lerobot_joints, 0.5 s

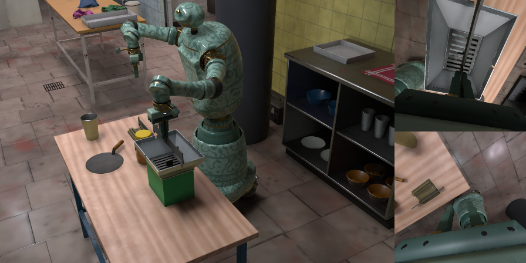R joints 119 26 -86 110 144 -117 137, 449 -66 264, 0 0 -100, -22 -98 0, 32. L joints 106 70 -66 56 132 -143 -43, 499 631 267, 0 0 -100, 99 13 0, 4. Torso joints 197. Base. Camera 860 2062 1111, -29 -82 -49, -94 35 -4
{"right_j1.pos": 118.7, "right_j2.pos": 25.7, "right_j3.pos": -85.7, "right_j4.pos": 110.1, "right_j5.pos": 144.1, "right_j6.pos": -116.7, "right_j7.pos": 137.2, "right_grip.pos": 29, "left_j1.pos": 105.8, "left_j2.pos": 70.0, "left_j3.pos": -65.6, "left_j4.pos": 56.0, "left_j5.pos": 132.0, "left_j6.pos": -143.0, "left_j7.pos": -42.6, "left_grip.pos": 3, "t1.pos": 197.3, "forward.pos": 0.0, "left.pos": 0.0, "turn_left.pos": 0.0}

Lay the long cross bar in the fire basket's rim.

{"right_j1.pos": 118.6, "right_j2.pos": 25.8, "right_j3.pos": -85.7, "right_j4.pos": 110.2, "right_j5.pos": 144.0, "right_j6.pos": -116.6, "right_j7.pos": 137.1, "right_grip.pos": 29, "left_j1.pos": 100.6, "left_j2.pos": 71.8, "left_j3.pos": -65.0, "left_j4.pos": 58.7, "left_j5.pos": 128.5, "left_j6.pos": -135.7, "left_j7.pos": -46.7, "left_grip.pos": 0, "t1.pos": 197.9, "forward.pos": 0.0, "left.pos": 0.0, "turn_left.pos": 0.0}
